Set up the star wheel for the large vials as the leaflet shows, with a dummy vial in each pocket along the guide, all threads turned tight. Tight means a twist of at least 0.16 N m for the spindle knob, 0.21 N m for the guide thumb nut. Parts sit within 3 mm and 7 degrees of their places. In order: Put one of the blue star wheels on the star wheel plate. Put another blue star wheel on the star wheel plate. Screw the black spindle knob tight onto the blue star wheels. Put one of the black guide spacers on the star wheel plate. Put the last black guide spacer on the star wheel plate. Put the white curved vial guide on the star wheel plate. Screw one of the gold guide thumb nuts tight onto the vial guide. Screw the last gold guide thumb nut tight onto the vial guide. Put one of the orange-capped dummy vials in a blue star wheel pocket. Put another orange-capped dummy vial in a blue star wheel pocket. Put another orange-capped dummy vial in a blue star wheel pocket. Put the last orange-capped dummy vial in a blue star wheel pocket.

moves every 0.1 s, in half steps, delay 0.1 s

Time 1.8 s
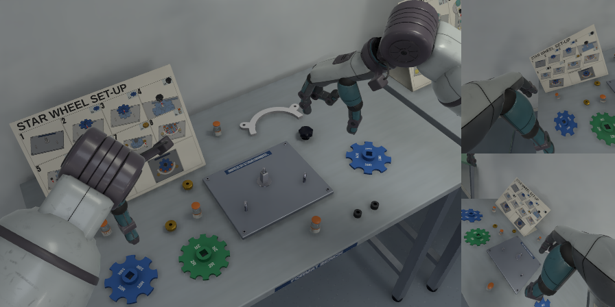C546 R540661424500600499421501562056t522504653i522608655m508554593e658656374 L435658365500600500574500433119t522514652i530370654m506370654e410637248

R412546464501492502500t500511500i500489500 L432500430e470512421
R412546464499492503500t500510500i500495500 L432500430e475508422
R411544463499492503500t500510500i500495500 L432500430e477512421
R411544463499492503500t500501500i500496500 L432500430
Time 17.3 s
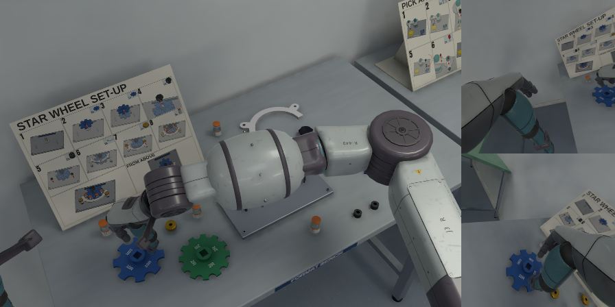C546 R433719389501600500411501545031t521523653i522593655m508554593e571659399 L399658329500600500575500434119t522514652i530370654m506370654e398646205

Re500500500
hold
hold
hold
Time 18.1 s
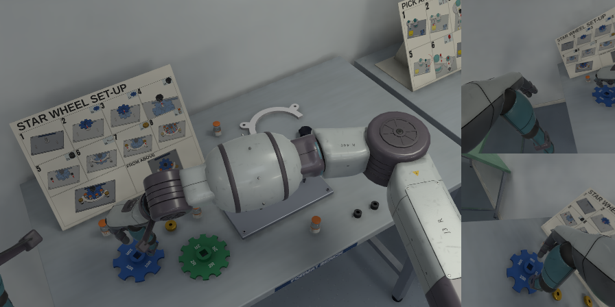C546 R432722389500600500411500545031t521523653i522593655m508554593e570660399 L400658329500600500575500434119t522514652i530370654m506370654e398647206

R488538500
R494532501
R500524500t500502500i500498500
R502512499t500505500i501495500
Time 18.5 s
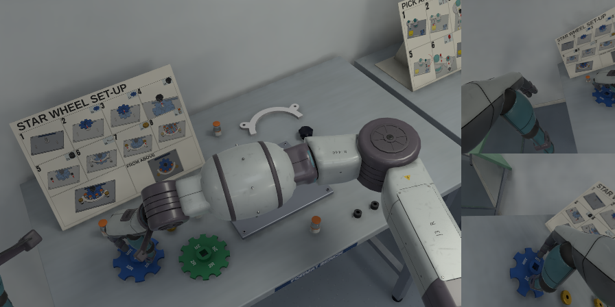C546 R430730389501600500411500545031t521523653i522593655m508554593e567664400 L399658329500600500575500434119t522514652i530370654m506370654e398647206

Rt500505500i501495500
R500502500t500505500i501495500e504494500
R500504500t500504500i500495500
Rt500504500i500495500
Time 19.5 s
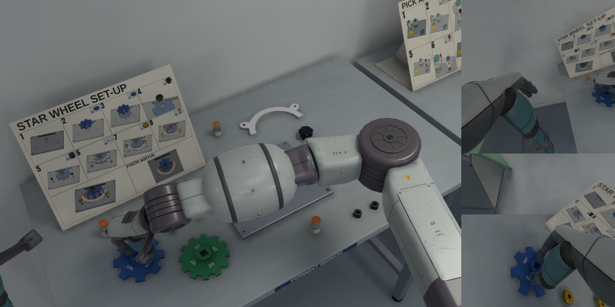C546 R430731388500600501411500545017t522531653i523583655m508554593e568664400 L400658329500600500575500434119t522514652i530370654m506370654e398646205

Rt501516496i502485496
Rt501516496m500500496
Rm500500496
R500498500500500500500m500500496
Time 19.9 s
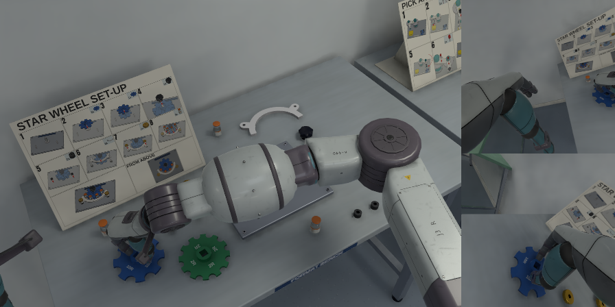C546 R430731388500600501411500545015t522532653i523582655m509554588e568664400 L400658329500600500575500434119t522514652i530370654m506370654e398646205

R502484503m500500496
R509464509
R532448521500504500500m500500496
R556442535500510500500e559474504
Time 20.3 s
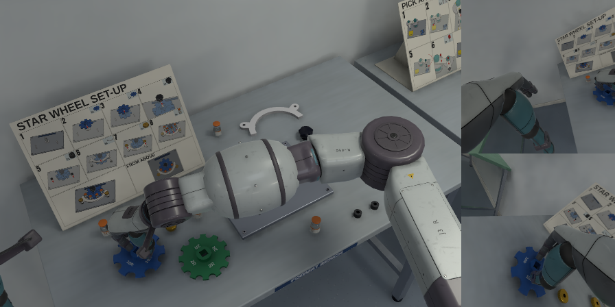C546 R432726390500600501411500545015t522533653i523582655m509554583e569663400 L399658329500600500575500434119t522514652i530370654m506370654e398646205

R573448549498514501500t502515497m500500497e573478503
R581460556497514499500e578488500
R581470560499514498500m500501498e580492499
R582472557500514500500
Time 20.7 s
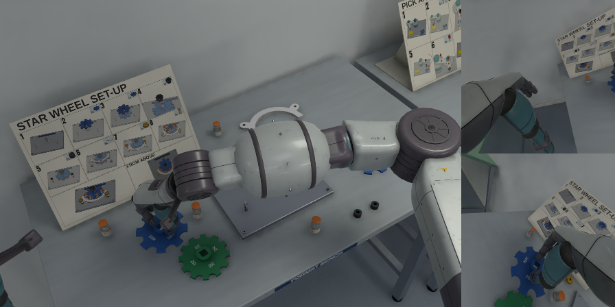C546 R448716401499600500416499554015t522533653i523582655m509554580e584659400 L400658329500600500575500433119t522514652i530370654m506370654e398646205

R584474556500514500500
R585478558499514498500
R585482558501516497500e572502490
R583484559501516497500e573500487
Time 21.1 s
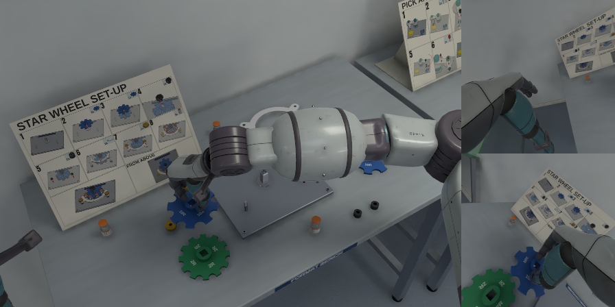C546 R467711414499600500422499563015t523533653i523582655m509555579e602660399 L400658329500600500575500434119t522514652i530370654m506370654e398646205

R583488559499514498500e572504485
R586492560500514500500e571512484
R587496562502516499500e568516483
R588502559501516497500e563514481
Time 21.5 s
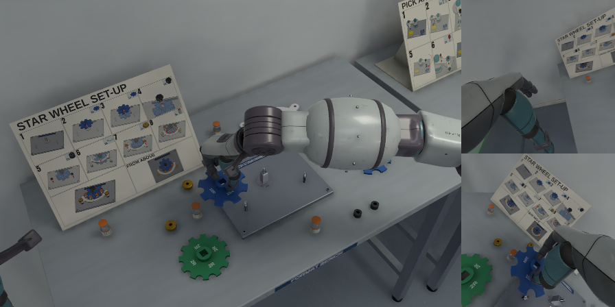C546 R485708427499600501430499571015t523533653i523582655m509555579e618661396 L399658329500600500575500434119t522514652i530370654m506370654e398646205

R582502557499516498500e560512480
R576502554500516500500e549512482
R564504545502512499500
R551508534502508499500
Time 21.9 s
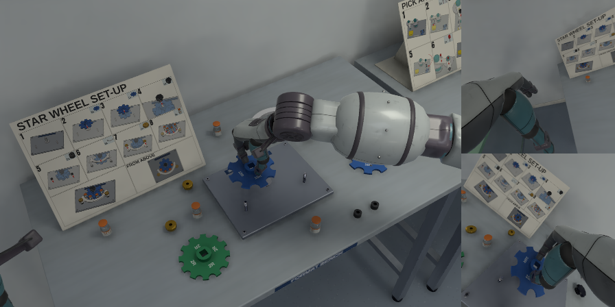C546 R503709439500600501439499579015t523533653i523582655m509555579e631664392 L400658329500600500575500434119t522514652i530370654m506370654e398646205

R533510523
R518512513
R507510505
R501506502
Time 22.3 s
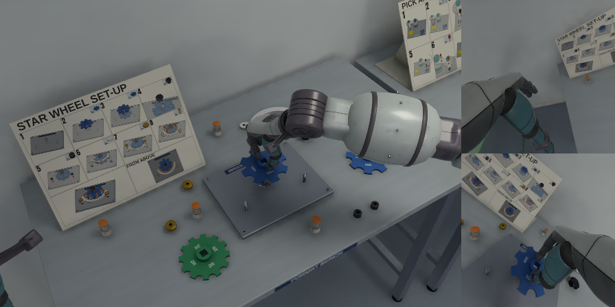C546 R509711444500600501441499580015t523533653i523582655m509555579e636667389 L400658329500600500575500434119t522514652i530370654m506370654e398646205

R500502500
hold
R500500500
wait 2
R500502500
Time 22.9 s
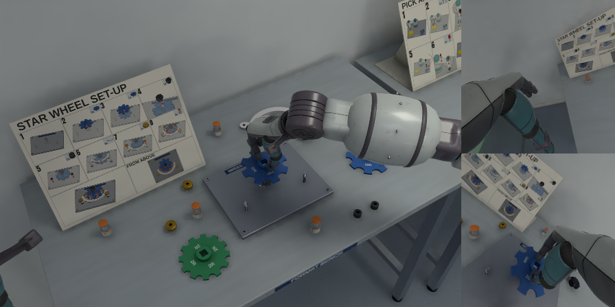C546 R509712444500600501441499580015t523533653i523582655m509555579e637667389 L399658329500600500575500434119t522514652i530370654m506370654e398646205

R498506501499496498500
R499508503499494498500
R499510503
R500510500
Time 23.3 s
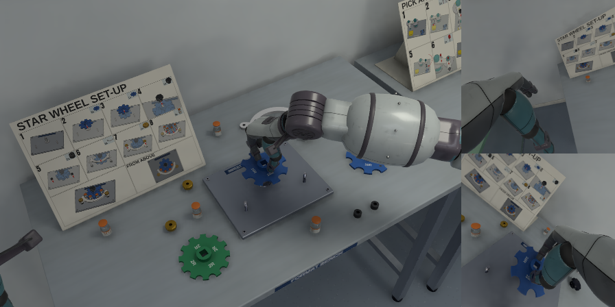C546 R509713444501600501438500579015t523533653i523582655m509555579e636667389 L399658329500600500575500434119t522514652i530370654m506370654e398646205

R500510500
R500510500
R502510499
R502510499
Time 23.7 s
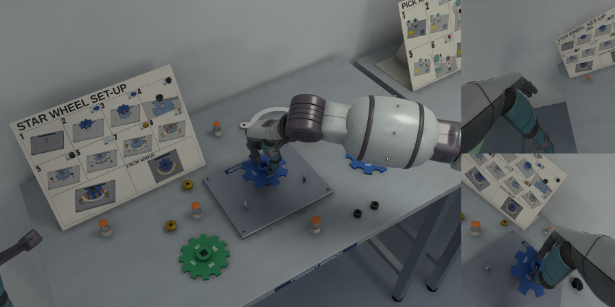C546 R509716444501600501438500579015t523533653i523582655m509555579e636668389 L399658329500600500575500434119t522514652i530370654m506370654e398646205

R500510500
R500510500
R500510500
R500510500
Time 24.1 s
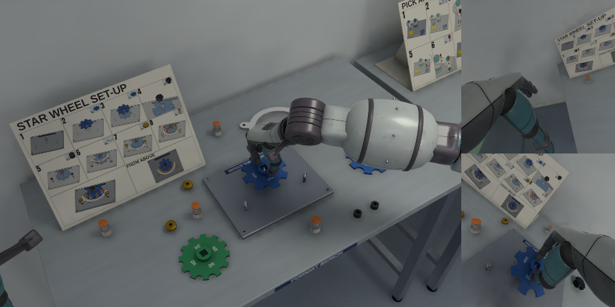C546 R509718444501600501438500579015t523533653i523582655m509555579e637668389 L399658329500600500575500434119t522514652i530370654m506370654e398646205

R500510500
R500510500
R500510500
R500510500
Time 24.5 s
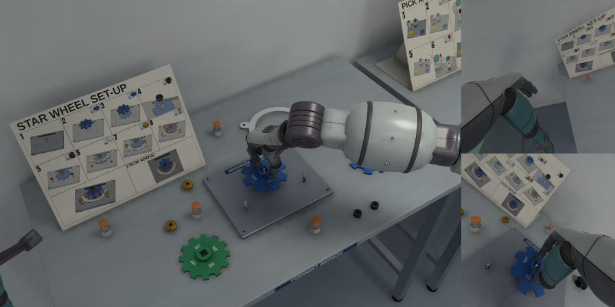C546 R509721444501600501438500579015t523533653i523582655m509555579e637669389 L399658329500600500575500434119t522514652i530370654m506370654e398646205

R500510500
R500510500
R500510500t500515496i502485496m500501499
R500508500
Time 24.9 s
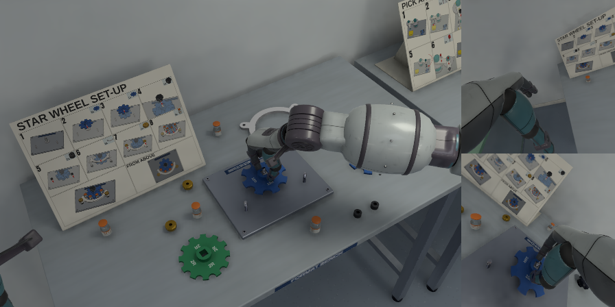C546 R509723444501600501438500579015t523533653i523582655m509555579e637669389 L399658329500600500575500434119t522514652i530370654m506370654e398646205

R500508500
R500510500
R500510500
R500510500
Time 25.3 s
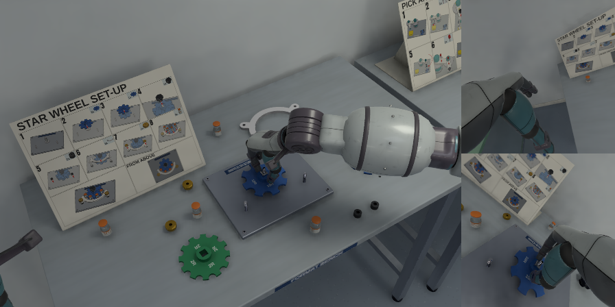C546 R509725444501600501438500579016t522533653i523582655m509556578e637670389 L399658329500600500575500434119t522514652i530370654m506370654e398646205

R500508500
R500506500
hold
hold
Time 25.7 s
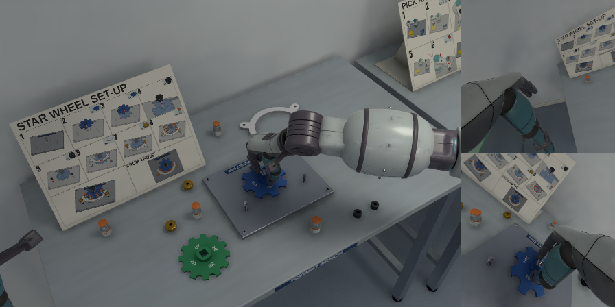C546 R509727444501600501438500579016t522533653i523582655m509556578e637670389 L399658329500600500575500434119t522514652i530370654m506370654e398646205

hold
Rt500508498i501492498
R500498500t500501500i500499500
R500496500t500499500i500501500
R502494499
R507484501t500499500i500501500
R515472503
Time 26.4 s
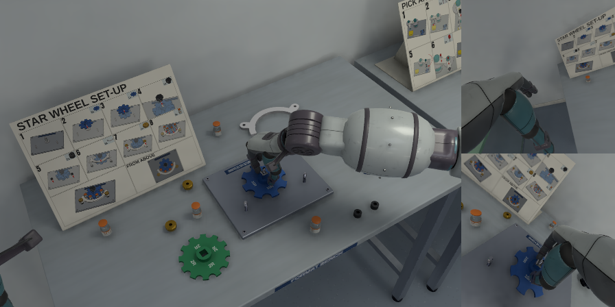C546 R510726444501600501438500579018t522531653i523584655m509556578e637670389 L399658329500600500575500434119t522514652i530370654m506370654e398646205

R539460508498504501500t500495500i499505500m500500502
R565456514498510501500t500492500i499508500m500499507
R584462520500516500500t499493500i499508500m500498509
R594472521500518500500m500498509
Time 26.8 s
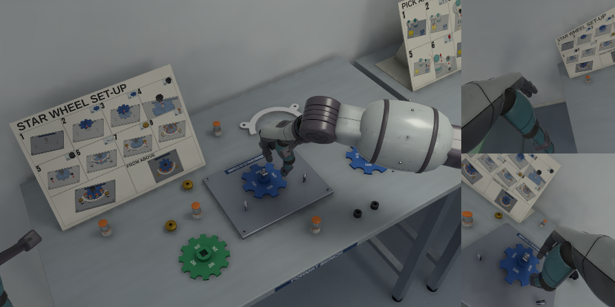C546 R520717446500600500443500582026t522526653i522590655m509555583e643671386 L399658329500600500575500434119t522514652i530370654m506370654e398646205

R597478522500518500500m500500507
R597484522500518500500m500500505
R597488522500518500500
R597494522499518498500m500500502
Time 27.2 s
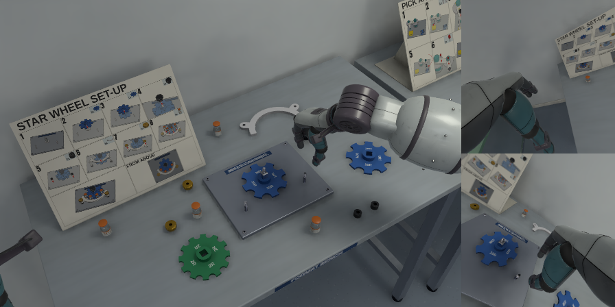C546 R541713451499600501455499589030t522523653i522593655m509554591e656673378 L399658329500600500575500434119t522514652i530370654m506370654e398646205

R598498524499516498500e546522463 Le498500501
R598502524500516500500
R602508523500518500500
R599514523499518498500
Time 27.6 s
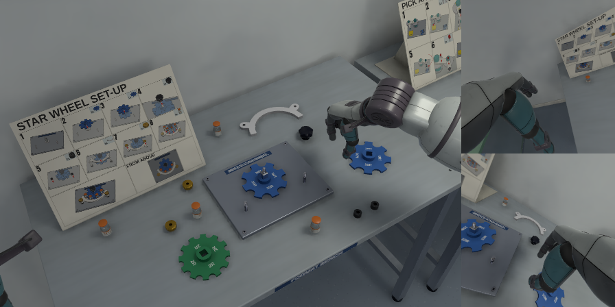C546 R563712456499600501466499594030t521523653i522593655m509554593e666677369 L399658329500600500575500434119t522514652i530370654m506370654e398647205

R590514521499518498500
R581516519500518500500
R565518514500514500500e520514475
R550520511e516518480
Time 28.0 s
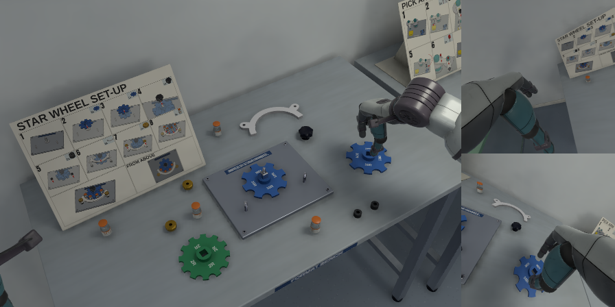C546 R582716461499600500479500598030t521523653i522593655m509554593e674680361 L399658329500600500575500434119t522514652i530370654m506370654e398646205

R530518509502502499500e509510488
R514518504
R504512500
hold
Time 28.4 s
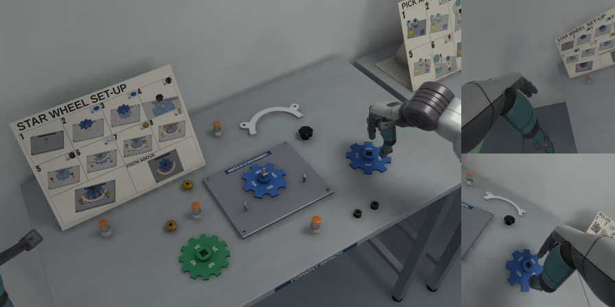C546 R587720462500600501481499598030t521523653i522593655m509554593e677683358 L400658329500600500575500434119t522514652i530370654m506370654e398646205

hold
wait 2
R492512507
R486526512
R484538513
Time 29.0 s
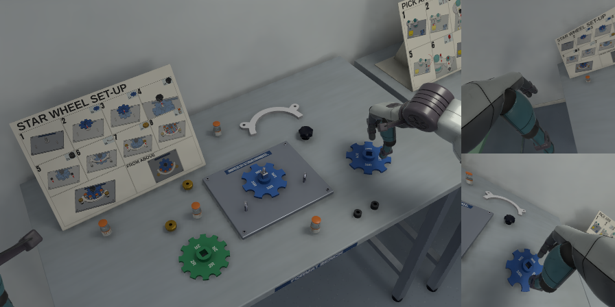C546 R587721462500600501481499598030t521523653i522593655m509554593e677683358 L400658329500600500575500434119t522514652i530370654m506370654e398646205

R488540511
R494532506
R498524501t500502500i500497500
R500512500t500505500i501494500
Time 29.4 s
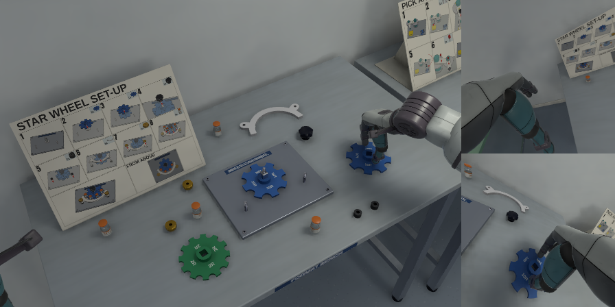C546 R584729465500600500481500598030t521523653i522593655m509554593e675681360 L399658329500600500575500434119t522514652i530370654m506370654e398646205

R500506500t500505500i501494500
Rt500505500i501494500
R500504500t500504500i501494500
Rt500504500i501494500
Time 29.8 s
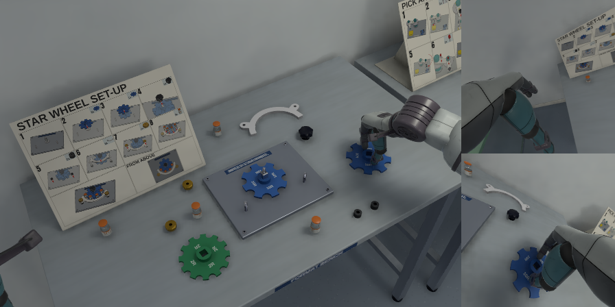C546 R584730465500600501481499598023t522528653i523588655m509554593e675681360 L399658329500600500575500434119t522514652i530370654m506370654e398646205

Rt500504500i501494500
Rt499505500i500494500
Rt499500500i500493500
Rt500501499i500497499
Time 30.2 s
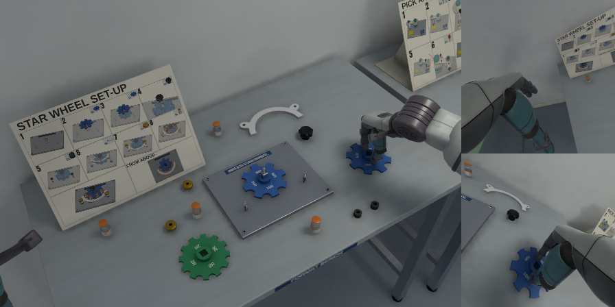C546 R584730465499600501481499598017t522531654i523582655m509554593e675681360 L399658329500600500575500434119t522514652i530370654m506370654e398646205

Rt501507498i501493498m500500499
Rt502514497i502488496m500500496
R502504499t502518496i503484495
Rm500500496
Rt501516496i502485496m500500496
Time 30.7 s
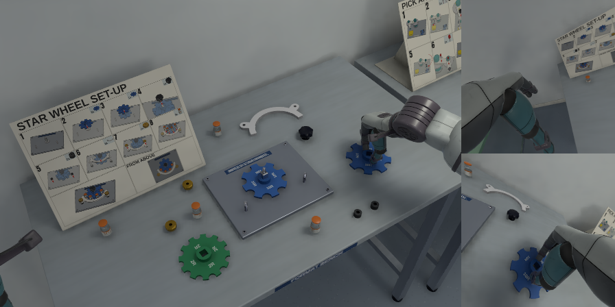C546 R584730465499600501481499598015t522532653i523580655m509554589e676681360 L399658329500600500575500434119t522514652i530370654m506370654e398646205

R500500500m500500496
R497486499m500500496
R489468497
R470452491499496498500m500500496
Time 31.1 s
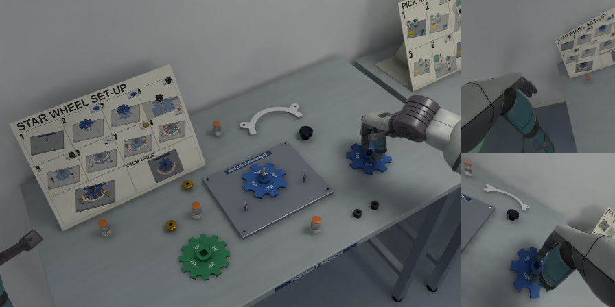C546 R584729465500600501481499598015t521532653i523580655m509554585e675681360 L399658329500600500575500434119t522514652i530370654m506370654e398646205

R448444485499490498500e477496524
R430448481500480500500m500500496
R419456478500472500500
R411464476500470500500m500501498
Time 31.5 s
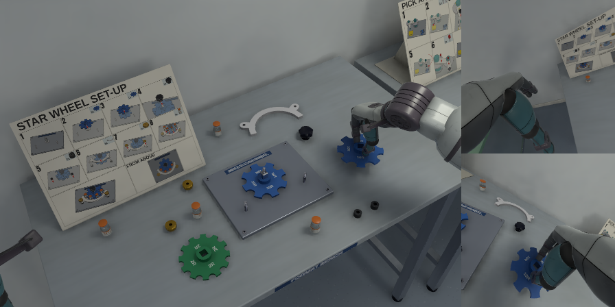C546 R574718462500600501473499596015t521532653i523580655m509554581e671680364 L399658329500600500575500434119t522514652i530370654m506370654e398646205

R406466474500472500500
R404470475498472501500
R404474475498472501500
R403480474500472500500
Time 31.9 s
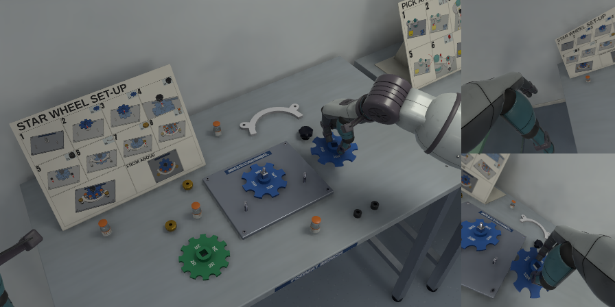C546 R554711456500600501453500588015t521532653i523580655m509555579e663676372 L400658329500600500575500434119t522514652i530370654m506370654e398646205

R402486472500472500500
R400492473501474502500
R401496475501474502500e448478534
R409500475499472503500e450478530 Le501498497
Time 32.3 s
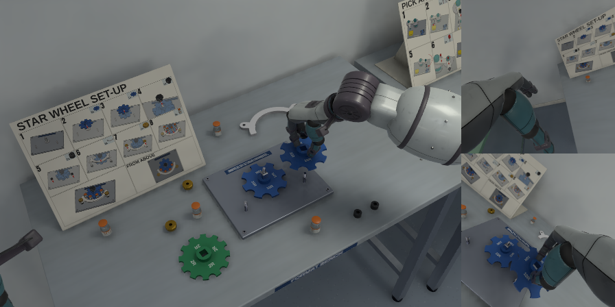C546 R532708450500600501435499576015t521532653i523580655m509555579e652672381 L400658329500600500575500434119t522514652i530370654m506370654e398646206

R419502478499472503500e455482525
R438504484501478502500
R452506488501486502500
R469510490
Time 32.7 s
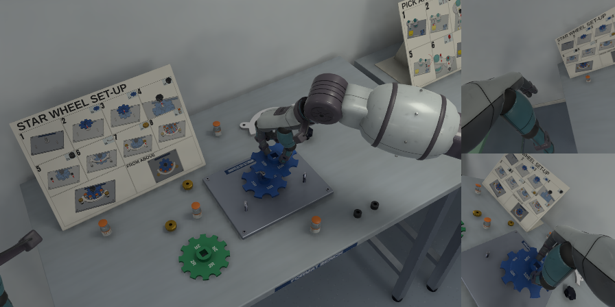C546 R514709446500600501422499562015t521532653i523580655m509555579e642668387 L399658329500600500575500434119t522514652i530370654m506370654e398646205

R481512495
R492510498
R497506499
R500502500
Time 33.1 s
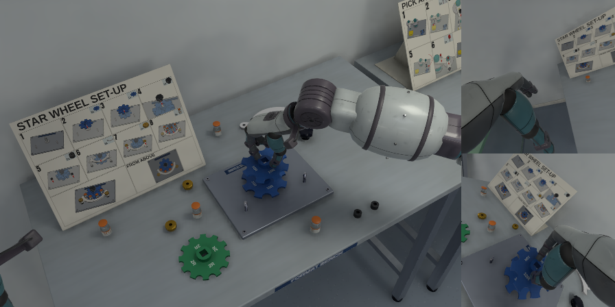C546 R509711444499600501420499560015t521532653i523580655m509555579e639668388 L399658329500600500575500434119t522514652i530370654m506370654e398646205

hold
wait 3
R500502500
R500506500499502503500
R500510500497502504500
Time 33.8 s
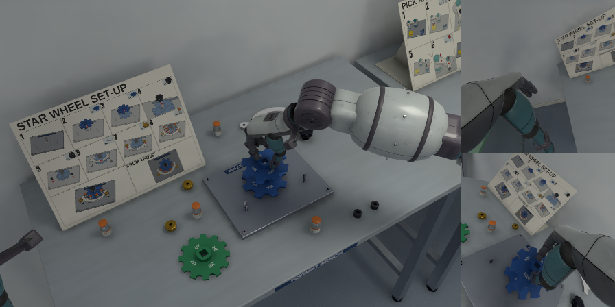C546 R509712444499600501420499560015t521532653i523580655m509555579e639668388 L399658329500600500575500434119t522514652i530370654m506370654e398646205

R500512500
R500510500
R500510500500502500500
R500510500
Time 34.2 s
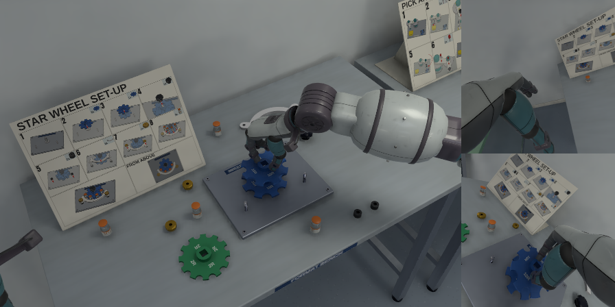C546 R509714444497600500421498561015t521532653i523580655m509555579e639668388 L399658329500600500575500434119t522514652i530370654m506370654e398646205

R500512500
R500510500
R500510500
R500510500
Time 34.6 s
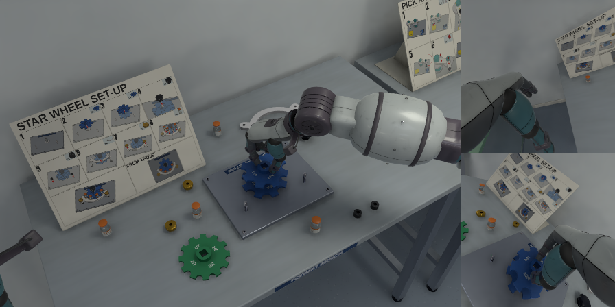C546 R509716444497600500421498562015t521532653i523580655m509555579e639669388 L399658329500600500575500434119t522514652i530370654m506370654e398646205

R500510500
R500510500
R500510500
R500512500
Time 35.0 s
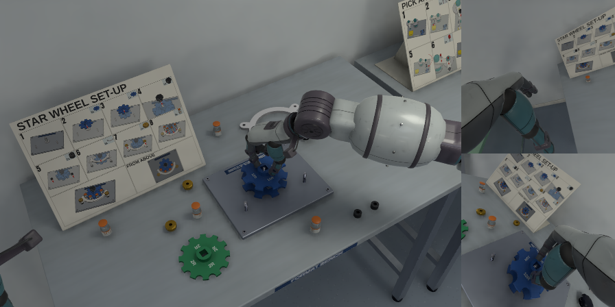C546 R509719444497600500421498562015t521532653i523580655m509555579e640670388 L399658329500600500575500434119t522514652i530370654m506370654e398646205

R500512500
R500510500
R500508500
R500506500
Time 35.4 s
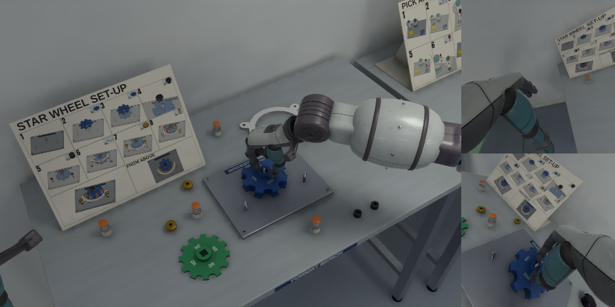C546 R509721444497600500421498562015t521532653i523580655m509555579e640670388 L399658329500600500575500434119t522514652i530370654m506370654e398646205

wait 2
Rt501508499i501492498
R500498500t500499500i500499500
Ri500501500
R501494502
R506482506t500500499i500501500
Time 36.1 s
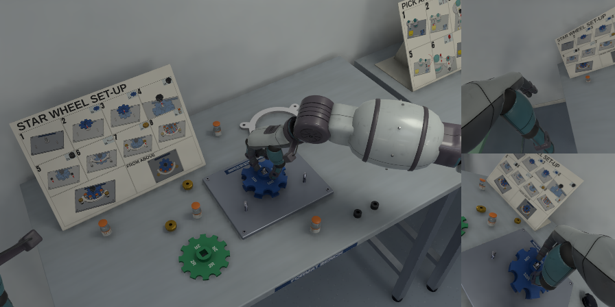C546 R509722444497600500421498562018t521530653i523581655m509555579e640670388 L399658329500600500575500434119t522514652i530370654m506370654e398646205

R511472512t500501500i500499500
R526470527500506500500t500497500i499504500m500499503
R540476544499516498500t500493501i499508500m500500507
R551486559499526498500t500490500i499511499m500498509e512494493 Le500502500
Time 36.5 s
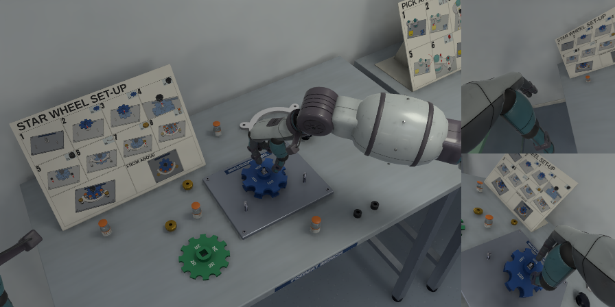C546 R512717447497600500422498563018t521530653i523582655m509555579e641670387 L399658329500600500575500434119t522514652i530370654m506370654e398646205

R556494567499532498500i499509499m500499509e512494493
R562496575502534499500t500497500m500500507e510500494
R567502580501532497500e507502496
R568502581501532497500e505500497
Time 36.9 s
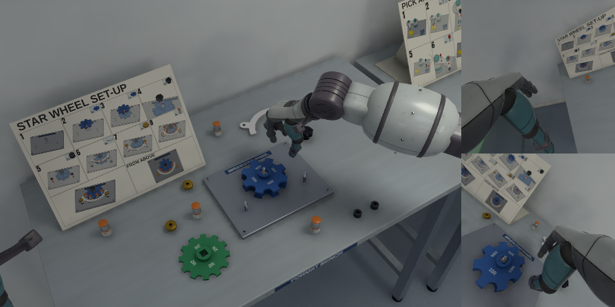C546 R524715462498600500438499579032t521521653i522594654m509553590e643669386 L399658329500600500575500434119t522514652i530370654m506370654e398646205

R567500580501532497500m500500501
R558502568503532496500
R546504554503530498500
R536508544502520499500
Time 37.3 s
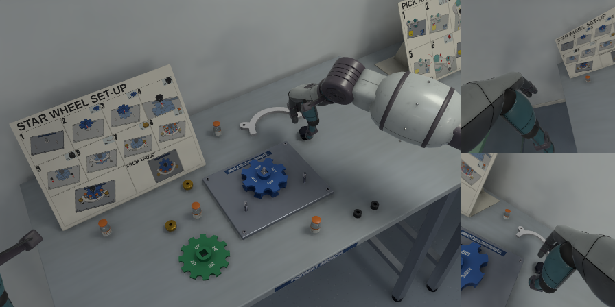C546 R539715479499600500459500591032t521522653i521594654m509554592e643669386 L400658329500600500575500434119t522514652i530370654m506370654e398646205

R529512536501510497500
R519516526
R510518515502502499500
R505512504
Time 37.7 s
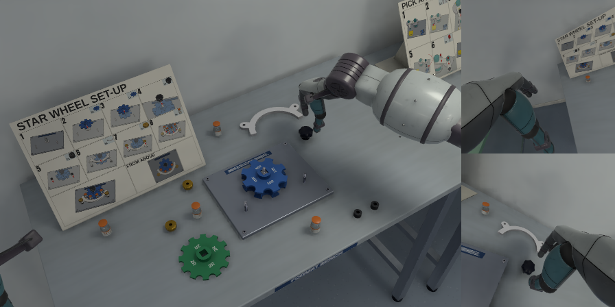C546 R545717487500600500468500595032t521522653i521594654m509554592e642670387 L399658329500600500575500434119t522514652i530370654m506370654e398646205

hold
hold
hold
hold
